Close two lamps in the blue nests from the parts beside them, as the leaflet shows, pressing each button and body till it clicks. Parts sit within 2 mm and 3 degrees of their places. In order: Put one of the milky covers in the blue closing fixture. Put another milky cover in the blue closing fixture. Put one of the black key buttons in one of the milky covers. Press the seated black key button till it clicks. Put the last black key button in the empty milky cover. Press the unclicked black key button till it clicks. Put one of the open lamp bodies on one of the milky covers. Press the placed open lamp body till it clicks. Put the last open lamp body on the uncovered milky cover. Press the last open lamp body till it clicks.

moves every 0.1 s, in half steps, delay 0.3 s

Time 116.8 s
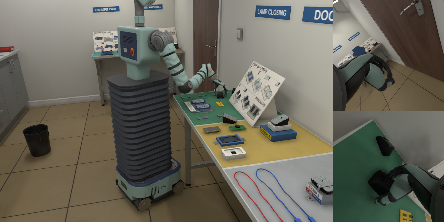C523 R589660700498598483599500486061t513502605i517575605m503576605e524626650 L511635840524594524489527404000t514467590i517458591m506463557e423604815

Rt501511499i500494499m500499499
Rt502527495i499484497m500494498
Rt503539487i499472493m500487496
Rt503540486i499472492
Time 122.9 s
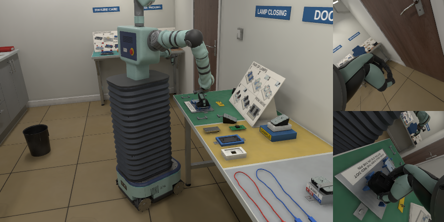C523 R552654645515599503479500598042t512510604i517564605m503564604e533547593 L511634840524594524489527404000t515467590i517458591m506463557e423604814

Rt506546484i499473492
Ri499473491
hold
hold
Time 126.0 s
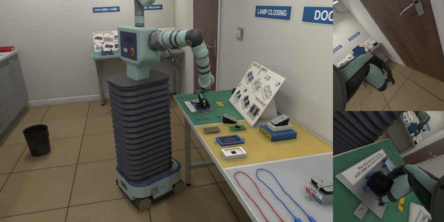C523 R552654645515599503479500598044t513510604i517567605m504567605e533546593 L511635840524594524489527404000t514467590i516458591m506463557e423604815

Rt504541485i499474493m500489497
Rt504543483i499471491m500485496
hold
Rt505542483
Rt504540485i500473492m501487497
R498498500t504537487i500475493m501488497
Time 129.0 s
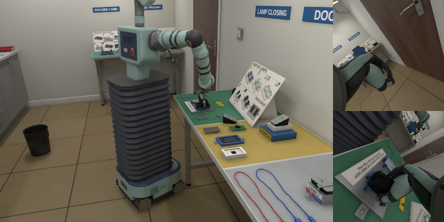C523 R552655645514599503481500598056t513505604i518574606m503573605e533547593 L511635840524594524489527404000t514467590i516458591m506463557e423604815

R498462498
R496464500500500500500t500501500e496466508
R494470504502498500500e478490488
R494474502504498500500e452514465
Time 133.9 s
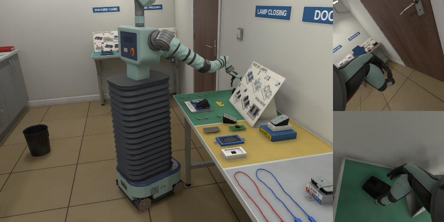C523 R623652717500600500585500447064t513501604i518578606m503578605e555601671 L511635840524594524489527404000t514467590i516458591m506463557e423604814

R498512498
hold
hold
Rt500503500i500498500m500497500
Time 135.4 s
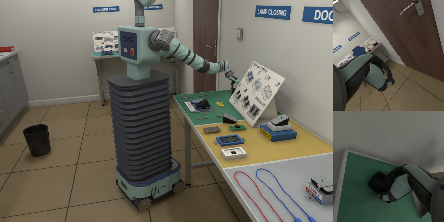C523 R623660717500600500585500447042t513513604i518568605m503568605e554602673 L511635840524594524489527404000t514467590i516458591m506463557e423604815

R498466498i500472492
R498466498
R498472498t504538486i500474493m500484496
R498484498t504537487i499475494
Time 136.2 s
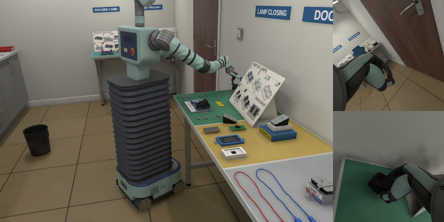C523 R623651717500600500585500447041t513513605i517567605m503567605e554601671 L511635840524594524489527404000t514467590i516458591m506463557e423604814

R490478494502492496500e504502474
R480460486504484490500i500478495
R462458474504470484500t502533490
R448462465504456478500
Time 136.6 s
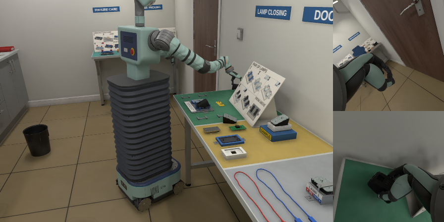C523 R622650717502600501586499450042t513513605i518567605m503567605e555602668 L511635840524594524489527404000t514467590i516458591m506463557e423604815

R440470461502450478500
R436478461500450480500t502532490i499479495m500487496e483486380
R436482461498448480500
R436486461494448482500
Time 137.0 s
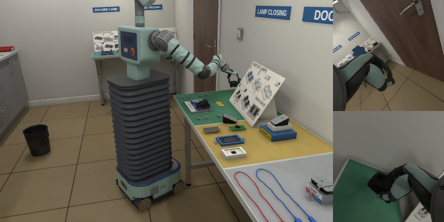C523 R612642710516598506596485476042t513513605i518567605m503567605e551606645 L511635840524594524489527404000t514467590i516458591m506463557e423604815

R436490461492448484500t503534490i499478495m500486497
R433492459490446486500t503535489i499477495
R433492459488446490500m501486496e489422416
R433494459486446492500
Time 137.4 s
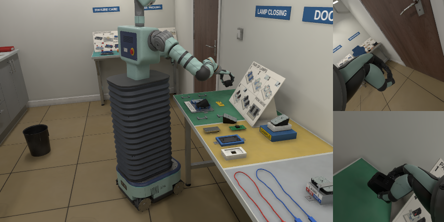C523 R599639702527596510595471515042t513513605i518567605m503567605e547598621 L511635840524594524489527404000t514467590i516458591m506463557e423604814

R435496459484446492500t503534489
R436498461484446494500
R436500461482446498500
R435502459482448500500
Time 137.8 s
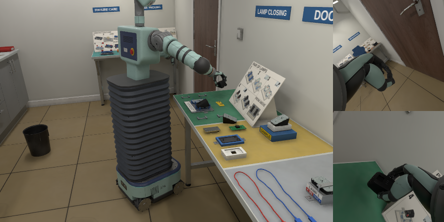C523 R585638693531594512578468554041t513512605i518566605m504567605e544581605 L511635840524594524489527404000t514467590i516458591m506463557e423604815

R437502459482448502500
R438504461482446506500i499479495
R440508461482446508500
R440510461482448512500
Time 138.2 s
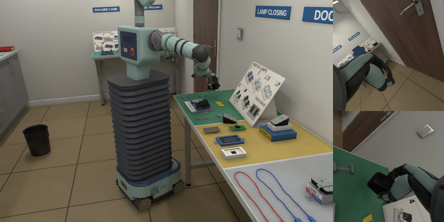C523 R573639686528595511554475580041t513512605i518566605m504567605e542568599 L511635840524594524489527404000t514467590i516458591m506463557e423604815

R442512463482450514500
R446514467484452516500
R458514473490462514500
R474510480494476512500
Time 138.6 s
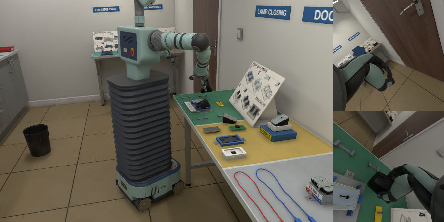C523 R560641678518598507520490597042t513512605i518566605m504567605e541552598 L511635840524594524489527404000t514467590i516458591m506463557e423604815

R476512486496482510500
R478512490496482508500
R478512490494482510500
R482514486494484508500
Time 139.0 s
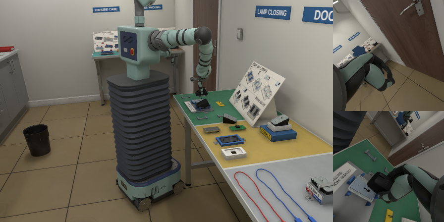C523 R551645672507600503494497600042t513512605i518567605m504567605e546544603 L511635840524594524489527404000t514467590i516458591m506463557e423604815

R484524488494486508500
R486526492496490506500
hold
R496500498
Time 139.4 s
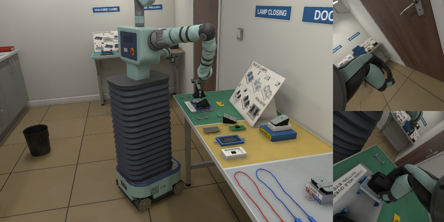C523 R547649670500600501482499598042t513512605i518566605m504567605e553542611 L511635840524594524489527404000t514467590i516458591m506463557e423604815

R498498500498500500500
R498498500
hold
hold
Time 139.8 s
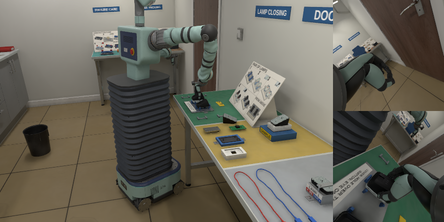C523 R547651669499600500480500598042t513512605i518566605m504567605e554543612 L511635840524594524489527404000t514467590i516458591m506463557e423604815

hold
R500504500
R500512500500498502500
R498514500
R498512500498500500500
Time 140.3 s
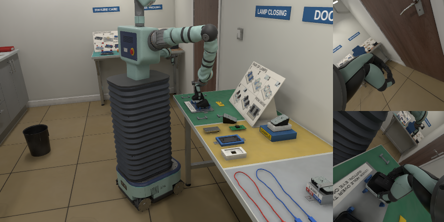C523 R547651669499600499480501598042t513512605i518566605m504567605e554543613 L511635840524594524489527404000t514467590i516458591m506463557e423604815

hold
R498500500
hold
hold
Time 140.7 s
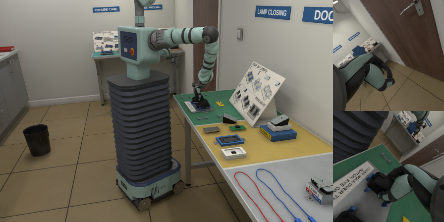C523 R547654669498600498480501598042t513512605i518566605m504567605e556546614 L511635840524594524489527404000t514467590i516458591m506463557e423604815

Rt503535489i499478495m500487497
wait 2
R500508498
R500514498
R500520498
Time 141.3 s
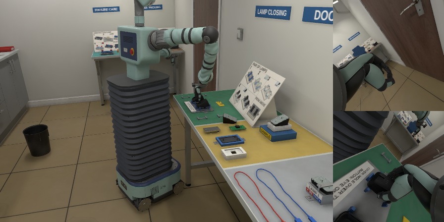C523 R547654669498600498480501598042t513512605i517566605m503566605e556546614 L511635840524594524489527404000t514467590i516458591m506463557e423604815

R500524498500500500500t503537488i500477494
Rt504539487i500476494m500487497
Rt504543485i500474493m500486497
R502518496t505545483i499474492m501485496
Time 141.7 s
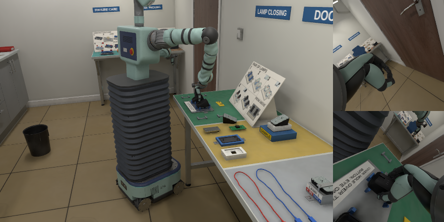C523 R547655670499600499480501598043t513510604i517565605m503566604e556547614 L511635840524594524489527404000t514467590i516458591m506463557e423604815

hold
Ri499473492
hold
Rt503536490i500480495m500489498
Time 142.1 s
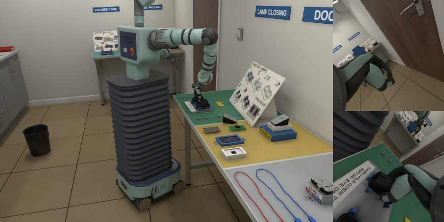C523 R547657670499600499480501598043t513510604i517565605m504565604e556549614 L511635840524594524489527404000t514467590i516458591m506463557e423604815

Rt501513499i500493500m500496500
Rt500499500i500501500m500501500
Rt500499500i500501500m500501500
Rt500498500i500501500m500501500
Rt500498500i500502500m500502500
Rt500495500i500505500m500505500
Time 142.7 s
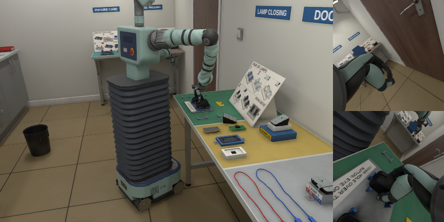C523 R547658670498600498480501598047t513508604i517567605m504567605e556550614 L511635840524594524489527404000t514467590i516458591m506463557e423604815

Rt500492500i500512500m500512500 Li501501499
Rt500494500i501510500m500510500
Rt500497500i501504500m500505500
R498496500t500501500
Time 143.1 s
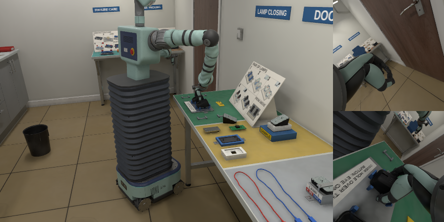C523 R547658669498600498480501598054t513504604i517571605m504571605e556550614 L511634840524594524489527404000t514467590i516458591m506463557e423604815

R498490500t500501500
R498482498
R498480498
R498482500
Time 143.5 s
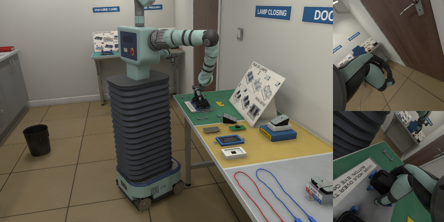C523 R547658669498600498480501598065t513500604i518578605m504578605e556549614 L511635840524594524489527404000t514467590i517458591m506463557e423604815

R498488500
R498494500
Li500502499
Rt500503500i500497500m500497500
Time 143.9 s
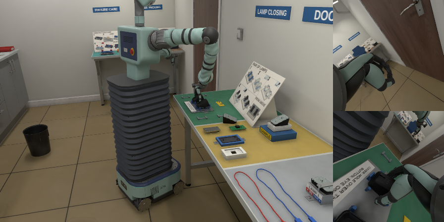C523 R547654669499600498480501598065t513501604i518578605m504578605e556546614 L511634840524594524489527404000t514467590i517458591m506463557e423604815

Rt500509500i500492500m500491500
Rt500512500i500488500m500488500
Rt500512500i500488500m500488500
Rt500506500i500493500
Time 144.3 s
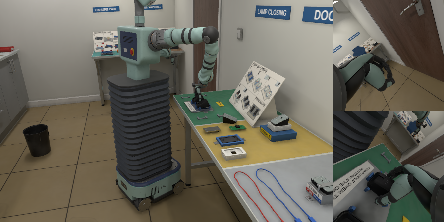C523 R547654669498600498480501598058t513504604i518574605m504575605e556546614 L511635840524594524489527404000t514467590i517458591m506463557e423604815

Rt501510499i500494499m500498499
Rt502527494i500484497m500494498
Rt504541486i499474493m500488497
Rm500487497
Rt504542484i499470491m500484496
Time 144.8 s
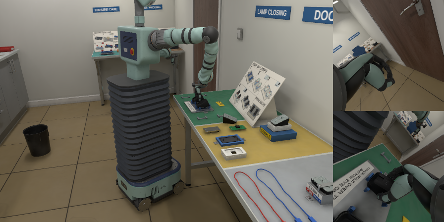C523 R547654669498600498480501598042t513512604i518566605m504567605e556546614 L511635840524594524489527404000t514467590i517458591m506463557e423604815

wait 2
Rt504541484i500471491
Rt504538486i500474492m501486496
R498492500t503536488i501476494m501487497 Lt501498499i500502499
R498488500t503534489m500488497
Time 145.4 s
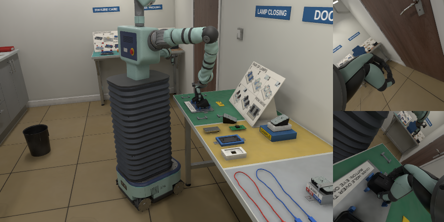C523 R547654669498600498480501598041t513513605i516566605m503566605e556546614 L511635840524594524489527404000t514467590i517458591m506463557e423604815

R498490500t502533489i500477494m500488497
R498494500t502532490i499478495 Lt500498499
Rt502531491i499479495
Rm500489497
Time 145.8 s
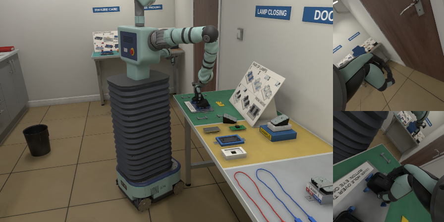C523 R547653669498600498480501598041t512512605i518566605m503566605e555545614 L511635840524594524489527404000t515467590i517458591m506463557e423604815

Rt503531491
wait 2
R498504500t503533490i500478494m501488497
R498508500t502526494i500483497m500491498
R498506498t500509499i500494499m500497499
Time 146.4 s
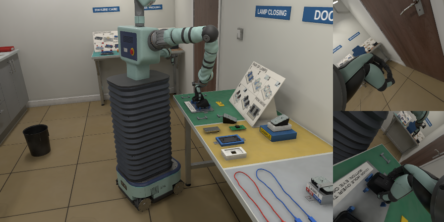C523 R547653669498600498480501598041t512512605i517566605m503566605e555544614 L511635840524594524489527404000t514467590i517458591m506463557e423604815

Rt500499500i500501500m499500500
Rt500499500i500501500m500501500
Rt500499500i500502500m500502500
Rt500499500i500502500m500502500
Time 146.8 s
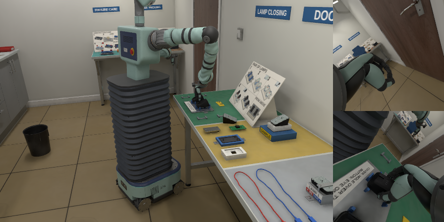C523 R547654669498600498480501598043t512511605i517567605m503567605e556546614 L511635840524594524489527404000t514467590i517458591m506463557e423604815

Rt500494499i500505500m500506500 Lt501499499
Rt501489499i500511500m500511500
Rt501491500 Lt500499499
Rt500495500i500505500m500505500
R498492500t500499500i500499500m501500500 Li500501500
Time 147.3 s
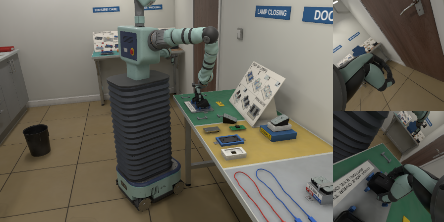C523 R547654669498600498480501598052t512507604i518572605m503572605e556546614 L511635840524594524489527404000t515467590i517458591m506463557e423604815

R502474500t500501500m500499500
R508456500500502498500i500499500m500499500
R522450506502508494500
R538452510502514490500
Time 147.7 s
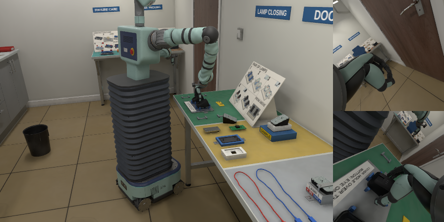C523 R547653669498600498480501598066t513500604i518578605m503579605e555544614 L511635840524594524489527404000t514467590i517458591m506463557e423604815

R550458511504516490500
R560462509504518488500 Li500502499
R566466509506524484500
R566470509508526482500 Lt501498500
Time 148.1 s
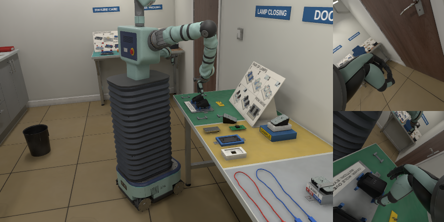C523 R554643671504600500487501599065t513500604i518578605m503578605e551536611 L511635840524594524489527404000t514467590i517458591m506463557e423604815

R560476503508526484500
R554478501508524484500
R550478499508520484500 Lt500498499
R544480501508518486500
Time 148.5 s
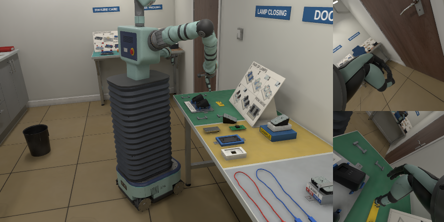C523 R567638673514599503502497600065t513501604i518578605m503578605e547537607 L511635840524594524489527404000t514467590i517458591m506463557e423604815

R536482504506516490500
R520488504504510494500
hold
hold
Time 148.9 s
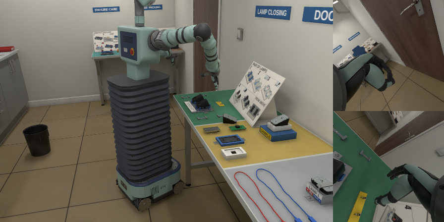C523 R579634673525597505519490598065t513501604i518578605m503578605e544541602 L511634840524594524489527404000t514467590i516458591m506463557e423604815

hold
Li500501499
hold
hold
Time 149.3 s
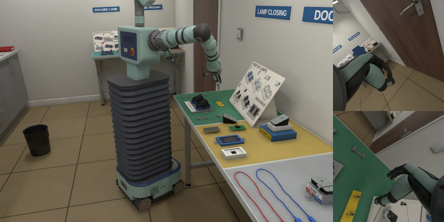C523 R581633674527596505521489597065t513501604i518578605m503578605e544542602 L511635840524594524489527404000t514467590i516458591m506463557e423604815

Lt500503500i499496500m500500501
Lt500510502i499487501m500501503
Lt500514501i498482501m500501504
Lt499513500
Lm499500503
Lt500503499
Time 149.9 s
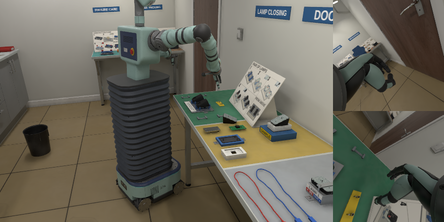C523 R581633674527596505521489597065t513501604i518578605m503578605e544542602 L511635840524594524489527404003t514472591i515450592m506464559e423604815

hold
hold
hold
hold
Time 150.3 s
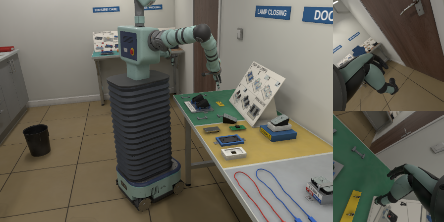C523 R581633674527596505521489597065t513501604i518578605m503578605e544542602 L511635840524594524489527404018t514482590i514439592m505464562e423604815

hold
hold
hold
hold
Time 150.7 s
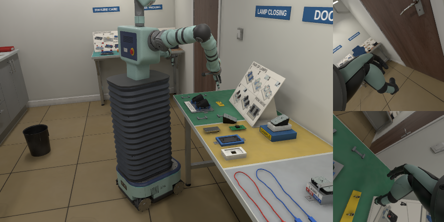C523 R581633674527596505521489597065t513501604i518578605m503578605e544542602 L511635840524594524489527404018t514482590i514439592m505464562e423604815

hold
hold
hold
hold
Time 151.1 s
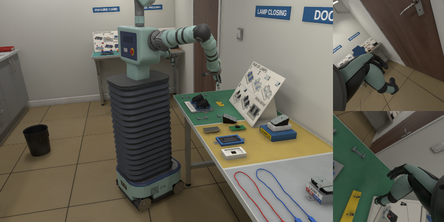C523 R581633674527596505521489597065t513501604i518578605m503578605e544542602 L511635840524594524489527404018t514482590i514439592m505464562e423604815

done
